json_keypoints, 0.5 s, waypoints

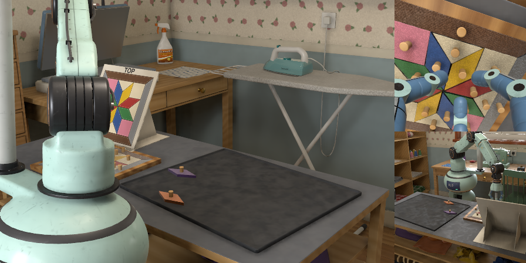R 320 510 869, 0 0 -100, 21 98 1, 33, tips 0 -25 147, 21 12 147, -21 12 147. Base. Camera -623 -858 1413, 71 63 -30, 66 -75 -2
{"arm": {"points": [319.6, 509.8, 988.8, 314.2, 484.3, 868.6, 325.5, 536.4, 868.9], "thumb": [0.0, -25.5, 147.1], "index": [21.3, 12.0, 146.9], "middle": [-20.7, 12.3, 146.5]}, "base": [0.0, 0.0, 0.000]}

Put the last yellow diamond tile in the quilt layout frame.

{"arm": {"points": [260.8, 463.9, 1102.9, 243.1, 385.4, 982.5, 277.4, 543.8, 983.2], "thumb": [0.0, -79.1, 147.4], "index": [70.3, 40.1, 146.7], "middle": [-69.5, 40.2, 147.4]}, "base": [0.0, 0.1, 0.000]}
